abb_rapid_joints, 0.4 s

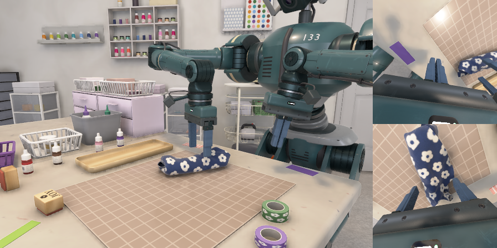R joints 92 34 -101 111 -92 80 -82, 403 -105 62, 0 0 -100, -35 -94 0, 83. L joints 80 35 -86 139 -106 88 145, 288 64 89, 12 -15 -98, 66 -72 19, 2. Torso joints 275. Base. Camera 889 360 271, -67 -71 -21, -73 68 -1
T_ROB_R: MoveAbsJ [92.5,34.4,-101.4,111.3,-91.7,80.0,-82.5], vmax, fine, tool0;
T_ROB_R: g_MoveTo 83.1;
T_ROB_L: MoveAbsJ [79.5,35.0,-85.7,138.6,-105.6,88.5,145.3], vmax, fine, tool0;
T_ROB_L: g_MoveTo 2.3;
Set_torso [275.0];
Set_base [0.0,0.0,0.0];

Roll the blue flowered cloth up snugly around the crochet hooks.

T_ROB_R: MoveAbsJ [93.4,35.3,-100.7,112.1,-90.5,81.0,-82.9], vmax, fine, tool0;
T_ROB_R: g_MoveTo 98.1;
T_ROB_L: MoveAbsJ [79.5,35.0,-85.8,138.6,-105.8,88.4,145.3], vmax, fine, tool0;
T_ROB_L: g_MoveTo 6.2;
Set_base [0.1,0.0,0.0];
